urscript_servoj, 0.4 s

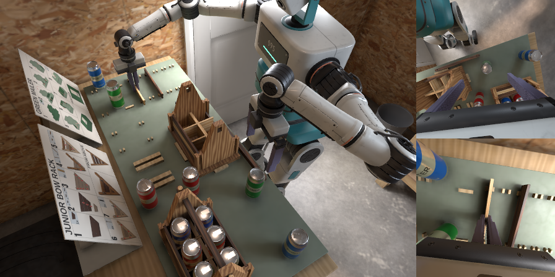R joints 90 32 -113 45 -73 74 90, 613 -356 33, 0 0 -100, -98 -18 0, 7. L joints 130 73 -100 124 -64 107 -126, 320 314 276, 0 0 -100, 0 100 0, 128. Torso joints 389. Base. Camera 631 749 967, -20 -59 -78, -95 32 0
servoj([1.5783, 0.5570, -1.9764, 0.7775, -1.2710, 1.2942, 1.5651]) # right
rq_move(242) # right
servoj([2.2607, 1.2786, -1.7391, 2.1630, -1.1222, 1.8622, -2.2048]) # left
rq_move(0) # left
set_torso([0.389])
set_base([0.000, 0.000, 0.0000])

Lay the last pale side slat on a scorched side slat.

servoj([1.7122, 0.6452, -1.9831, 1.0022, -1.2942, 1.3591, 1.6939]) # right
rq_move(255) # right
set_base([0.000, 0.000, 0.0001])
